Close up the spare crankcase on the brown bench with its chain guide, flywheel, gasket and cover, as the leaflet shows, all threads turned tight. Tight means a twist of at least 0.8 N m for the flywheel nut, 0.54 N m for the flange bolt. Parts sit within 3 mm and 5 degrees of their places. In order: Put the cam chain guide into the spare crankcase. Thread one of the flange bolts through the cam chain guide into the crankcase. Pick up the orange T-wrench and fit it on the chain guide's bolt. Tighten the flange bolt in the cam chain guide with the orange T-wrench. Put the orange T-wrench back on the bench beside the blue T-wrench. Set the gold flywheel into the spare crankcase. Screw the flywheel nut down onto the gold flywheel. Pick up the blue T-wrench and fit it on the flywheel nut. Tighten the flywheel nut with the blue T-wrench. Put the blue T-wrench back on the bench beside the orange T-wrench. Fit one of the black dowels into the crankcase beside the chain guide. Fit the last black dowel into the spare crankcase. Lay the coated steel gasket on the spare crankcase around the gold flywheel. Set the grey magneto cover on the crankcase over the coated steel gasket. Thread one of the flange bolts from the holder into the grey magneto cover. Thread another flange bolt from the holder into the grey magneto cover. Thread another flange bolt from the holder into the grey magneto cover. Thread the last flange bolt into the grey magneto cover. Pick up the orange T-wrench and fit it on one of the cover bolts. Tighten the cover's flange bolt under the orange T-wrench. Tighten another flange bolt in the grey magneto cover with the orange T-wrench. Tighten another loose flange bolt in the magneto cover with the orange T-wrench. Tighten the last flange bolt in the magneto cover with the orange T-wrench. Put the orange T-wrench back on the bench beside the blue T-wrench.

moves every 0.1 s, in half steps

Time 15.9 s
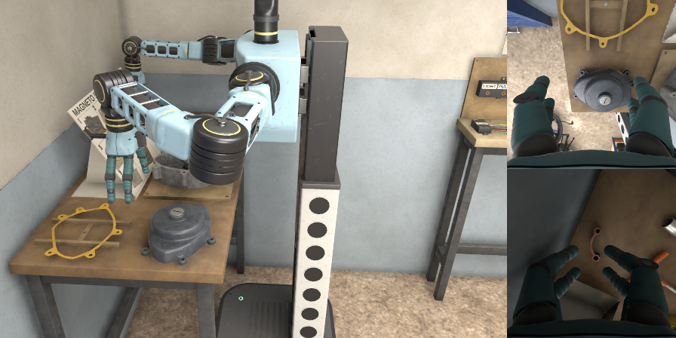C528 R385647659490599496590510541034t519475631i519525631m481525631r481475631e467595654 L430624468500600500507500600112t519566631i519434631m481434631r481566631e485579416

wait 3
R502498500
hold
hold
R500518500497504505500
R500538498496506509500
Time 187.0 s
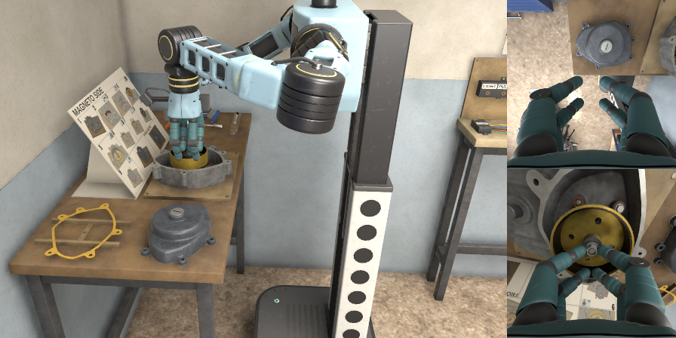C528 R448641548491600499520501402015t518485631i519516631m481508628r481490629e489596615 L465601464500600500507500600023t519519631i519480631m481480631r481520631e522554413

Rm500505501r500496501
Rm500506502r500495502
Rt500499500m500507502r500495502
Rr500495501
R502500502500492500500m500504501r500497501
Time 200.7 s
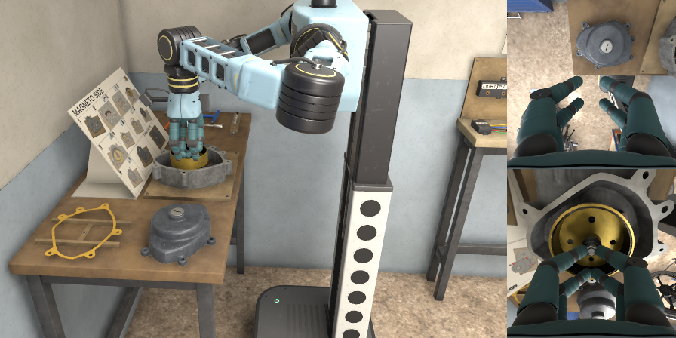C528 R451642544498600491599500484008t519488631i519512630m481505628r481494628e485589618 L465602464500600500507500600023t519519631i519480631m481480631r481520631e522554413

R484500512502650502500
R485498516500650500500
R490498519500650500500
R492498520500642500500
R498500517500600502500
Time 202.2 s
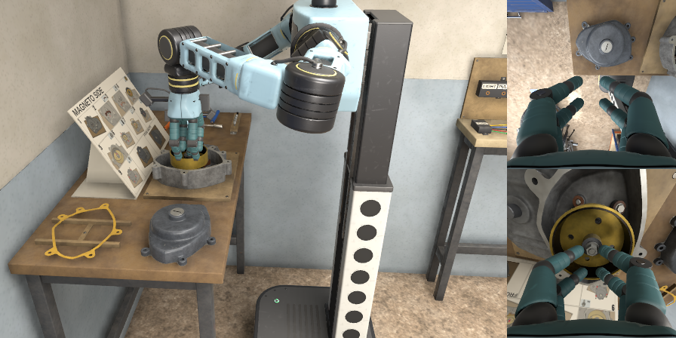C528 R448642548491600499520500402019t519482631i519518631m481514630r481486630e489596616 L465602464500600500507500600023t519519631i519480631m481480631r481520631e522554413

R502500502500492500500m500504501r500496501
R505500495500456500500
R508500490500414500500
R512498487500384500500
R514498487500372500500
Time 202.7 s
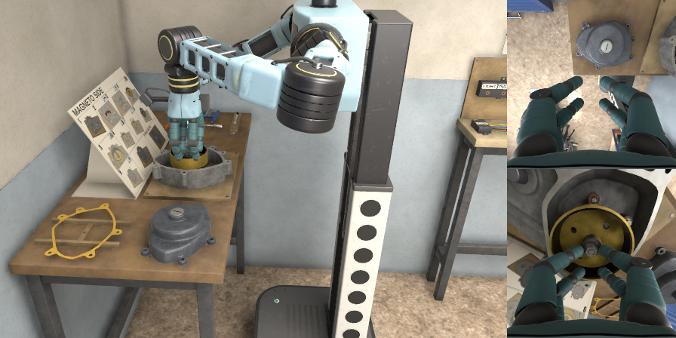C528 R448642546492600496556501417020t519482631i519518631m481518631r481482631e487594617 L465602464500600500507500600023t519519631i519480631m481480631r481520631e522554413

R516498488500368500500
R519498492500366498500
R520498496500366498500
R522498499498366500500
R522500506498368500500
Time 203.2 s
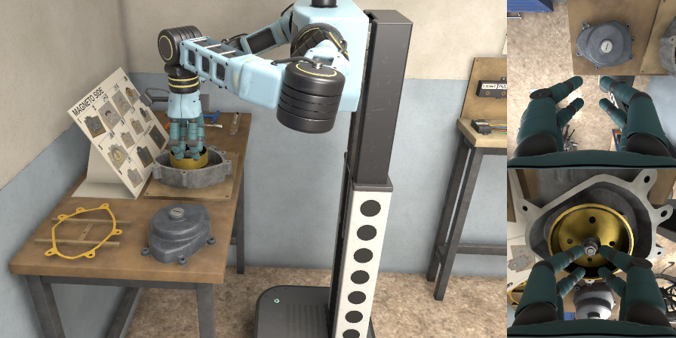C528 R452642544500600492600500500020t519482631i519518631m481518631r481482631e485589618 L465602464500600500507500600023t519519631i519480631m481480631r481520631e522554413

R520498508498368500500
R519500510500366500500
R517498513500366500500
R516498517500366500500
R512498520500366498500
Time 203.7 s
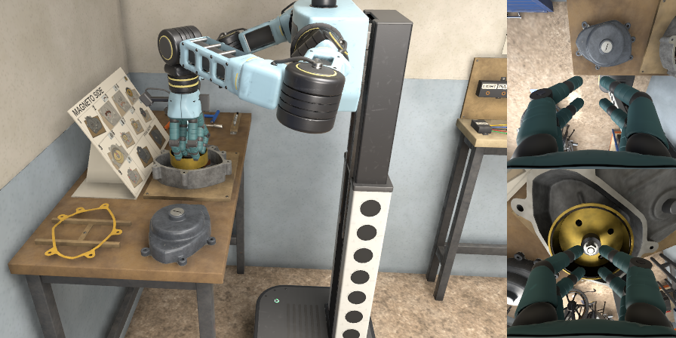C528 R456642546507600496547501588020t519482631i519518631m481518631r481482631e483584619 L465602464500600500507500600023t519519631i519480631m481480631r481520631e522554413

R509498521500366498500
R505500522500374500500
R503498516498410500500
Rt500504500i500495500m500496500r500504500
R501498504500484500500
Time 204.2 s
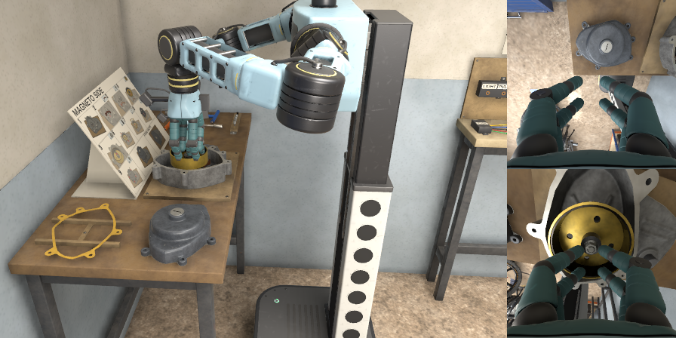C528 R457642549509600501481501598016t519483631i519516631m481516631r481484631e481580619 L465602464500600500507500600023t519519631i519480631m481480631r481520631e522554413

Rt500505500i500495500m500496500r500504500
Rt500505500i500495500m500496500r500504500
R502500502t500501500i500499500m500498500r500502500
Rt500504498i500492497m500494498r500506498
Rt500509496i500485493m500488494r500512494
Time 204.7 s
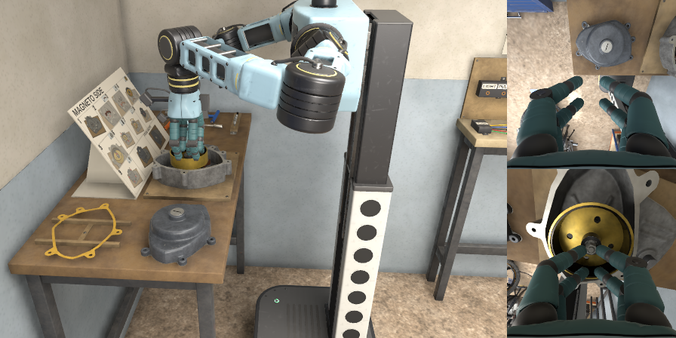C528 R457642549509600502480500598011t519486631i519514631m481512631r481488630e481580619 L465601464500600500507500600023t519519631i519480631m481480631r481520631e522554413

Rt500512495i500480491m500483492r500516492
Rm500487494
Rt500512495i500481491m500489495r500511495
hold
hold
R503498495500542500500
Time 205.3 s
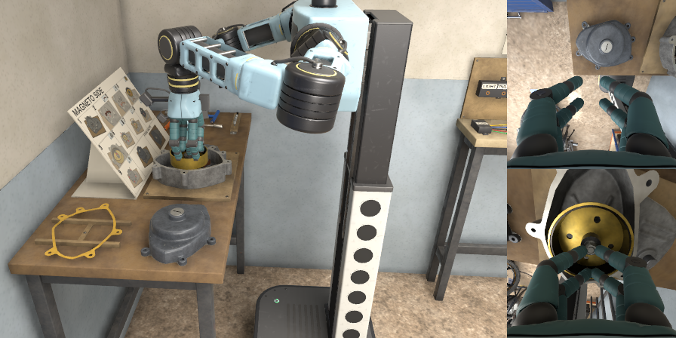C528 R457642549509600502480500598008t518487630i519512631m481506628r481494628e481580619 L465601464500600500507500600023t519519631i519480631m481480631r481520631e522554413

R502498489500586500500
R501498484500618500500
R496500482500628500500
R493500485500630502500e510528498
R489500488500632502500
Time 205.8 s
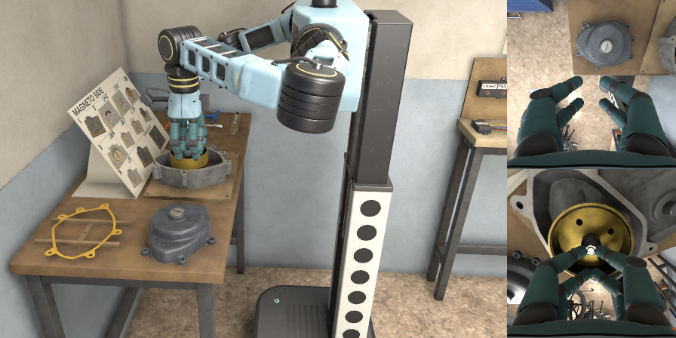C528 R456642546508600495553500585008t518487630i519512631m481506628r481494628e483584619 L465601464500600500507500600023t519519631i519480631m481480631r481520631e522554413

R488498490500632502500
R484500493500632500500
R483498498500632500500
R484500501500632500500
R483500506500632502500
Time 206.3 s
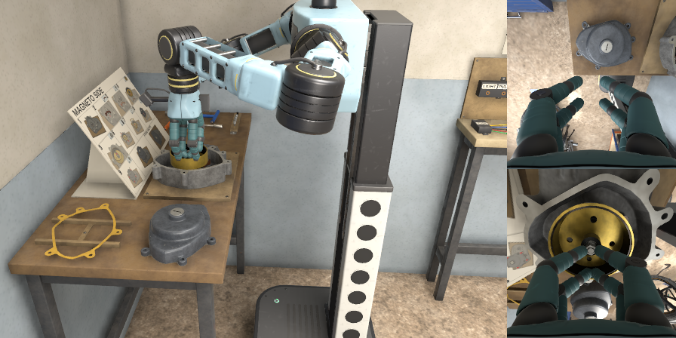C528 R452642544499600491600500494008t518487630i519512631m481506628r481494628e485589618 L465602464500600500507500600023t519519631i519480631m481480631r481520631e521554413

R484500510500632502500
R486498513500632500500
R487498515500630500500
R490500519502630500500
R494500520502624500500
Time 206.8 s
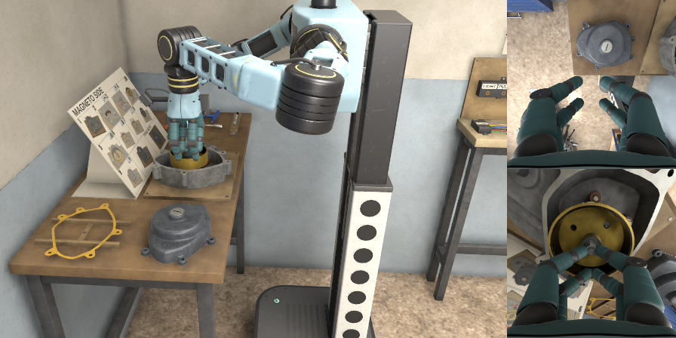C528 R448642546492600496553500415008t518487630i519512631m481506628r481494628e487593617 L465602464500600500507500600023t519519631i519480631m481480631r481520631e521554413

R499500516502590500500
hold
R504498507
hold
R505498505500500500500
hold
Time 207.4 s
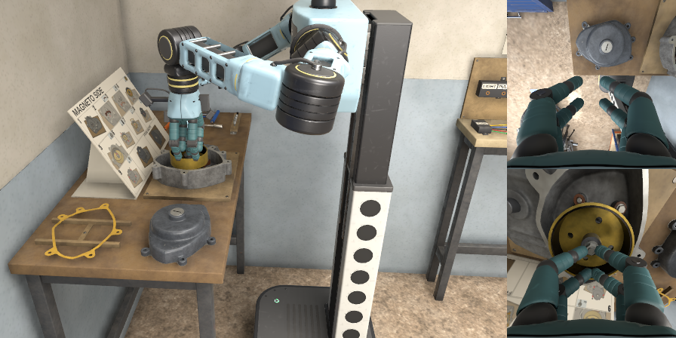C528 R447642547491600498524500403008t518487630i519512631m481506628r481494628e488595616 L465602464500600500507500600023t519519631i519480631m481480631r481520631e522554413

hold
Rt500506498i500490496m500495498r500505498
Rt500499500i500499500m500501500r500501500
Rt500498500i500502500m500502500r500498500
R505500503t500496500i500504500m500504500r500496500
Rt500496500r500496500
Rt500498500
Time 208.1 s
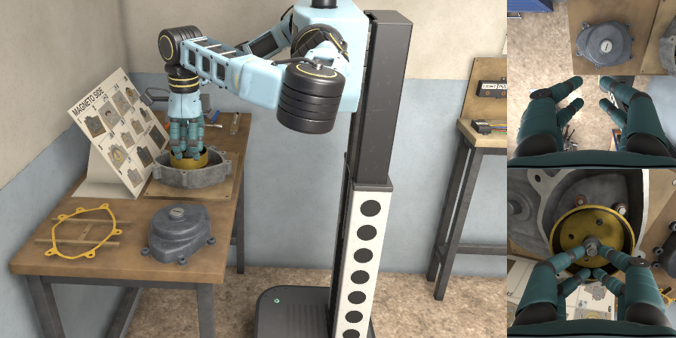C528 R448642548492600498525500403017t518483631i519517631m481510628r481490628e488595616 L465601464500600500507500600023t519519631i519480631m481480631r481520631e521554413

Rt500499500i500502500m500505501r500495501
Rm500506502r500494502
R502496502t500499500m500506502r500494502
R502490502m500505502r500495502
R502480502
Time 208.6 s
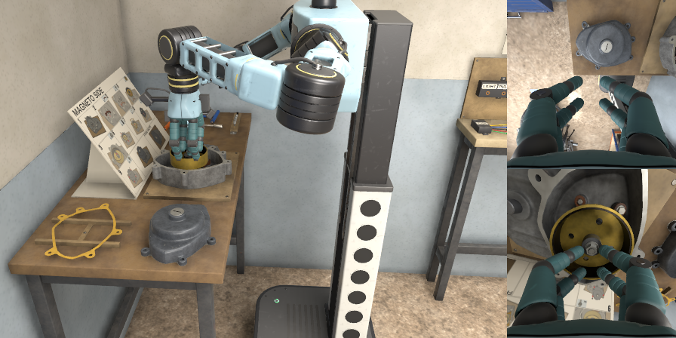C528 R448641547492600498525500403020t518482631i519518631m481516631r481484631e488595616 L465601464500600500507500600023t519519631i519480631m481480631r481520631e521554413

R502472502
R502466502m500502500
R502462502r500499500
R502466502m500501500
R500474502
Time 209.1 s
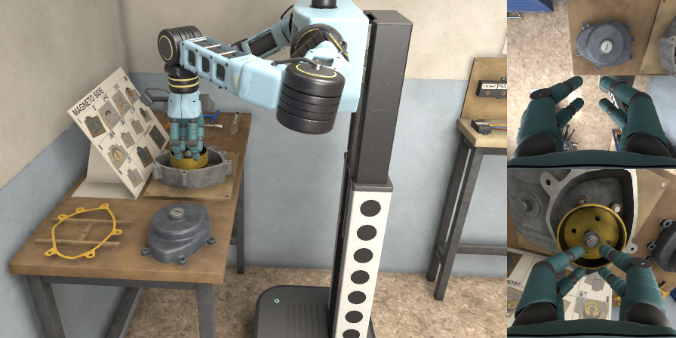C528 R448634547492600498525500403020t518482631i519518631m481518631r481482631e486593616 L465602464500600500507500600023t519519631i519480631m481480631r481520631e522554413

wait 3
R502498502
hold
hold
R504488530500502500500t501497500i500503500m500502500r500497500
R505478560500504500500
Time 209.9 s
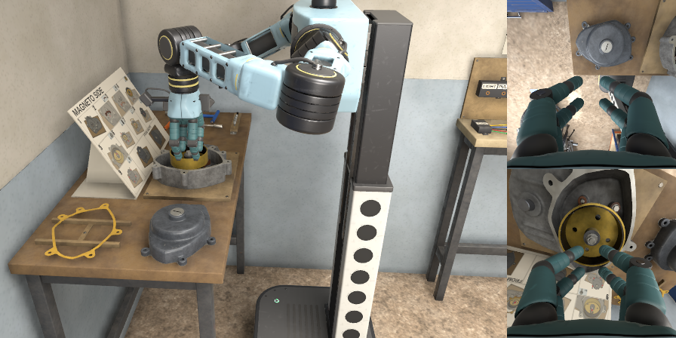C528 R448633547492600498525500403020t518482631i519518631m481518631r481482631e486592616 L465602464500600500507500600023t519519631i519480631m481480631r481520631e522554413

R504478602502508500500m500502500
R504486630502512498500r500499500
R505498654503514497500
R506506669503514497500
R507510674503514497500
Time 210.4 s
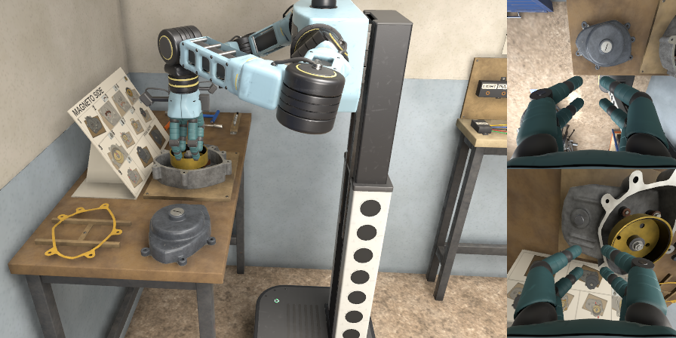C528 R448630575492600500517501401026t519479631i519521631m481521631r481479631e495590637 L465601464500600500507500600023t519519631i519480631m481480631r481520631e522555413

R508514676503516497500
R508516676503516495500
R506518677505516495500
R506520677505514497500
R506522677503514497500
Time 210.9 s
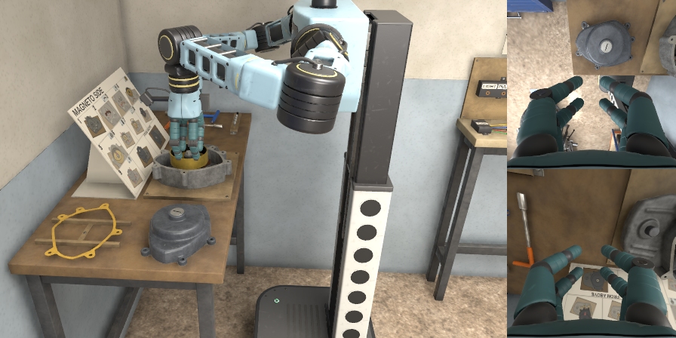C528 R449634612495600502506503400026t519479631i519521631m481521631r481479631e514582656 L465601464500600500507500600023t519519631i519480631m481480631r481520631e522555413

R505522675503514497500
R505522675503514497500
R507524672503514497500
R506526671503514497500
R506528658503514497500
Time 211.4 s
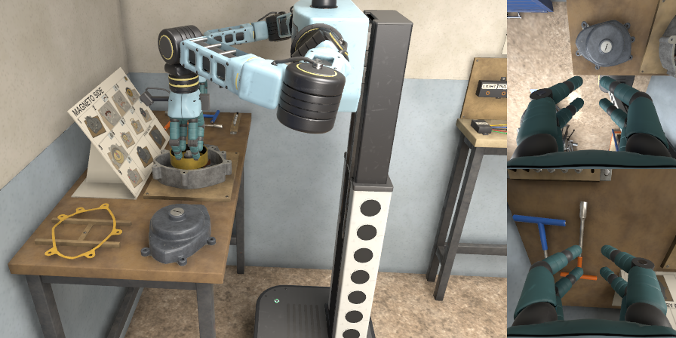C528 R450639649498600504496504400026t519479631i519521631m481521631r481479631e525575663 L465601465500600500507500600023t519519631i519480631m481480631r481520631e522554413

R505528646503514497500
R506532623504512499500
R506532601504508499500
R504532573504506499500
R502530547
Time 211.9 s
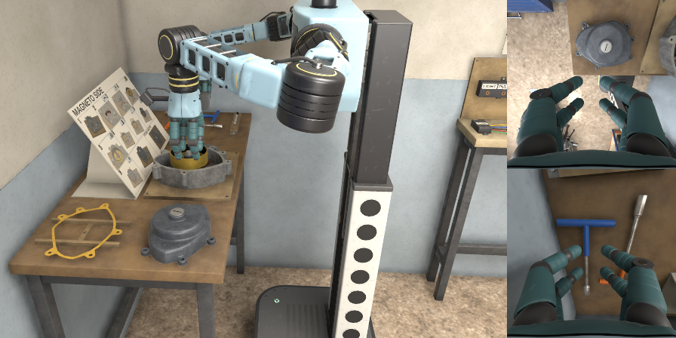C528 R450645674500600505489505401026t519479631i519521631m481521631r481479631e525575662 L465601465500600500507500600023t519519631i519480631m481480631r481520631e521554413

R501522524
R502514510
hold
hold
hold
hold
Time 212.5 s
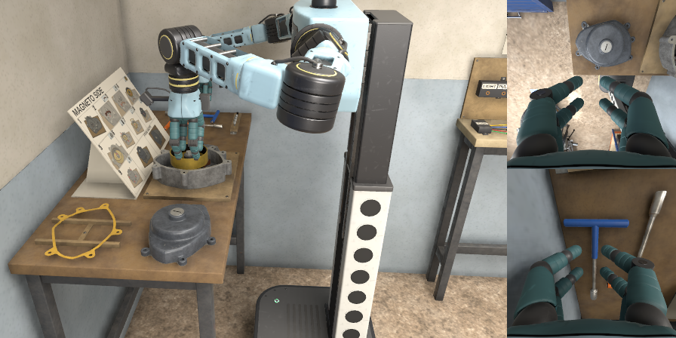C528 R450649679500600506488506401026t519479631i519521631m481521631r481479631e524577662 L465601465500600500507500600023t519519631i519480631m481480631r481520631e521554413

hold
hold
R501498496
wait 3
R502514498
R503530495498500500500
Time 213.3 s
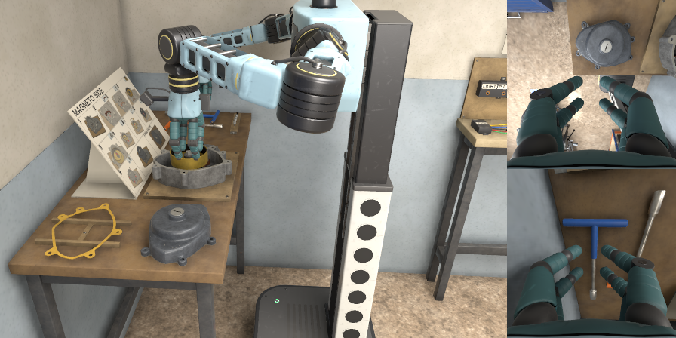C528 R450650678500600506488506401026t519479631i519521631m481521631r481479631e524577662 L465601465500600500507500600023t519519631i519480631m481480631r481520631e521554413

R503542495
R505542495496500501500
R503532495
R503518497
hold
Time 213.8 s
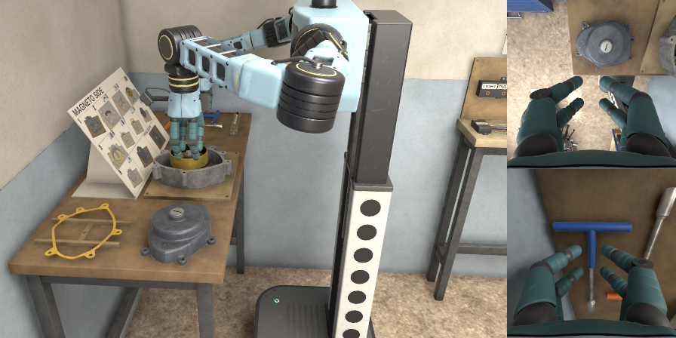C528 R451657678500600504488504401026t519479631i519521631m481521631r481479631e523580660 L465601465500600500507500600023t519519631i519480631m481480631r481520631e521554413

hold
hold
R502510500
R502520500
R502528500
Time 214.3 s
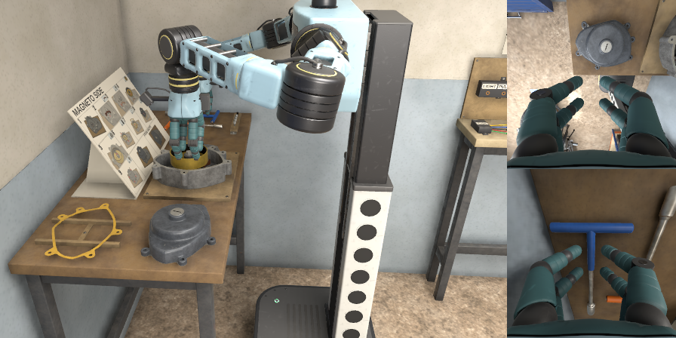C528 R451660678500600504488504401026t519479631i519521631m481521631r481479631e522581660 L465601465500600500507500600023t519519631i519480631m481480631r481520631e521554413

R502528500
R502524498
R503518497t500504501i500494500m500495500r500505500
hold
Rt500504500i500494500r500505500
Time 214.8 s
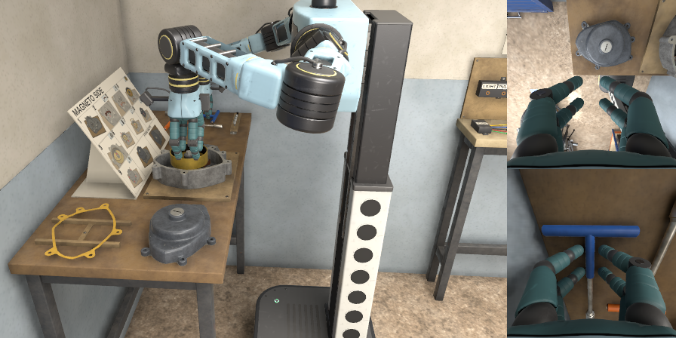C528 R451664677500600504488504401019t519482631i519517631m481518631r481482631e521583659 L465601465500600500507500600023t519519631i519480631m481480631r481520631e521554413

R502500500t500506500i500494500m500495500r500505500
Rt500506500i500494500m500495500r500505500
Rt500505500i500494500m500495500r500505500
Rt500501500i500499500m500495500r500499500
Rt500502499i500497499m500499500r500502499
Rt500509497i500488495m500490496r500512496
Rt500515493i500479490m500482491r500522490
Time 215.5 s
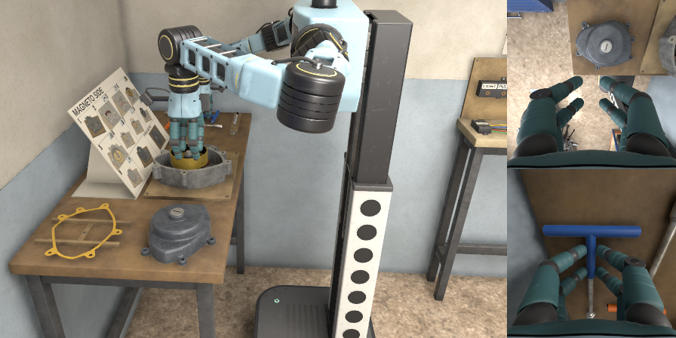C528 R451664677500600504488504401009t519487632i519512632m481512631r481486631e521583658 L465601465500600500507500600023t519519631i519480631m481480631r481520631e521554413

Rt500518491i500473485m500476486r500526486
hold
Rr500524487
Rm500477487
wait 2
R502490500
R502482500
R502462500
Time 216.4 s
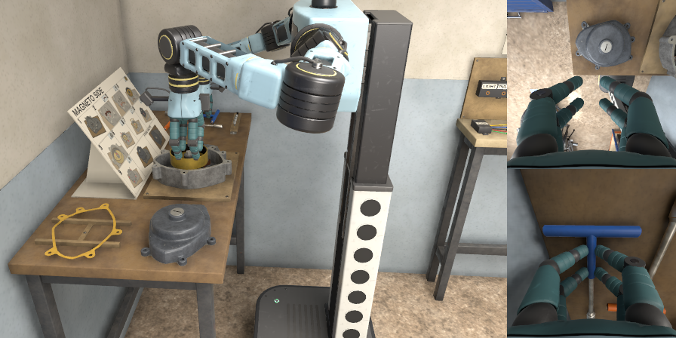C528 R451663677500600504488504401006t519489631i519511631m481511630r481488631e521583659 L465601465500600500507500600023t519519631i519480631m481480631r481520631e521554413

R502450500
R502454500
hold
hold
hold
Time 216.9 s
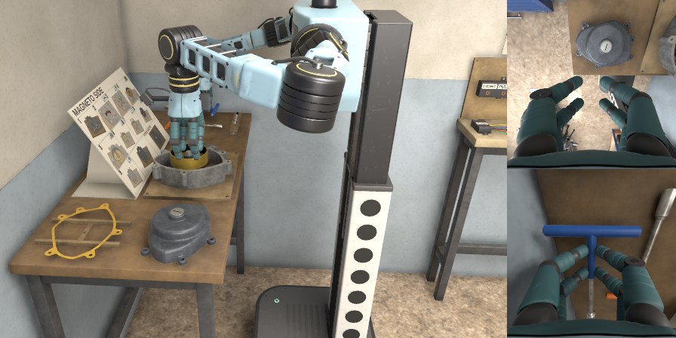C528 R451657678500600504488504401006t519489631i519511631m481511630r481488631e523580660 L465601465500600500507500600023t519519631i519480631m481480631r481520631e522554413

hold
hold
R503494497 L503496497
R503484497e498484498 L503486497e500484500
R502468498e498470498 L503472497e500468500
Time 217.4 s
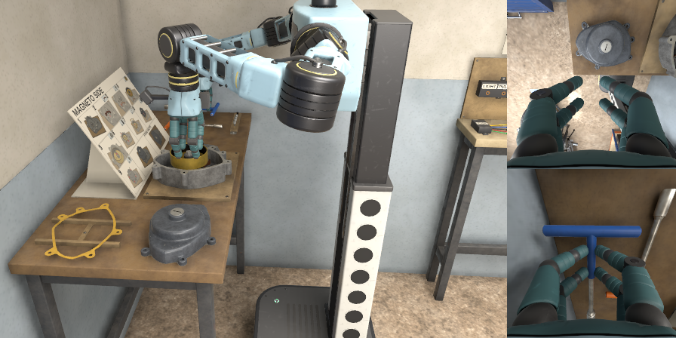C528 R451655677500600504488504401006t519489631i519511631m481511630r481488631e523579661 L465600465500600500507500600023t519519631i519480631m481480631r481520631e522554413

R502450500e498454498 L504456499e498452500
R502438500e498446500 L502440500e498444500
R502430500e500440502 L504432499e496440501
R502434498e500442502 L502436498e498442500
R504442499e498448500 L502446498e498446500
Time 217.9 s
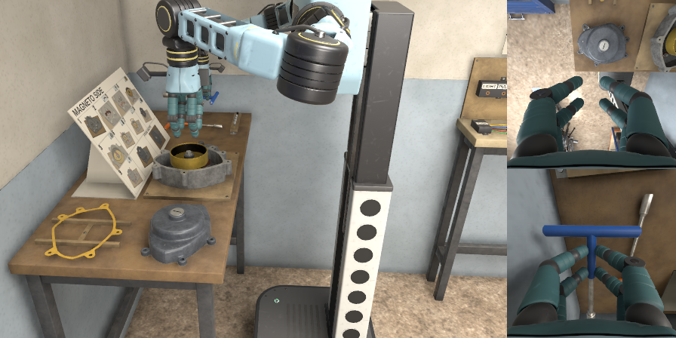C528 R451643677500600504488504401006t519489631i519511631m481511630r481488631e523568661 L465588465500600500507500600023t519519631i519480631m481480631r481520631e521543413

R504448499e498450498 L502450498e498448500
R502446500e498448498 L502448498e498446500
R502442498e498448498 L503446497e498444500
R502440498e498446500 L503444497e500442500
R503444497e498448498 L504448499e498446500
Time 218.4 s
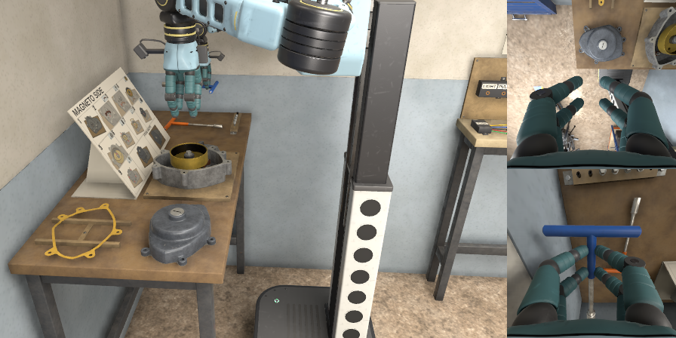C528 R451632677500600504488504401006t519489631i519511631m481511630r481488631e523557661 L465576465500600500507500600023t519519631i519480631m481480631r481520631e522532413

R504448499t499515493i500473485e498448498 L504450499e498446500
R504454499e495450497 L504458499e498446500
R502466500e495464497 L502468498e500458500
hold
hold
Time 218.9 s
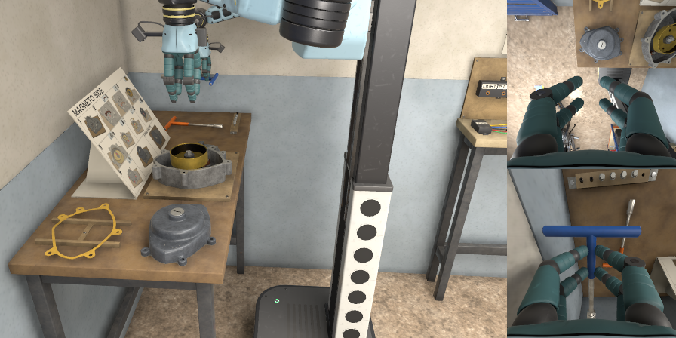C528 R451625678500600504488504401006t518489631i519511631m481511630r481488631e523548660 L465569465500600500507500600023t519519631i519480631m481480631r481520631e522523413

hold
hold
hold
Re495486503
Re491472506
Re489468506
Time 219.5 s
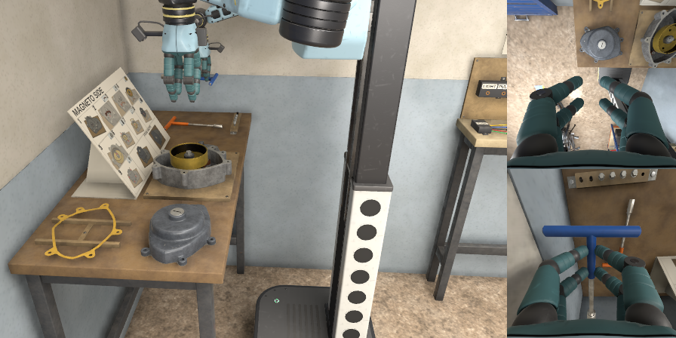C528 R451625677500600504488504401006t518489631i519511631m481511630r481488631e522546661 L465569465500600500507500600023t519519631i519480631m481480631r481520631e522523413

Re489468504
Re486472503
R503494497e493472504
R512486481e508472509
R525478462
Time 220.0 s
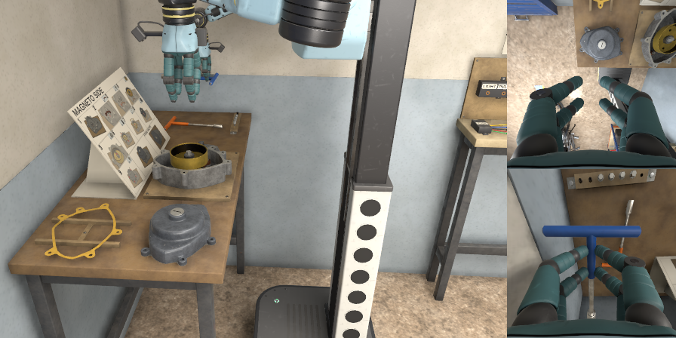C528 R451624676500600504488504401006t518489631i519511631m481511630r481488631e521539662 L465569465501600500507500600023t519519631i519480631m481480631r481520631e522523413

R539478443
R549486432
R558498428
R564506427500500500500
R561510432
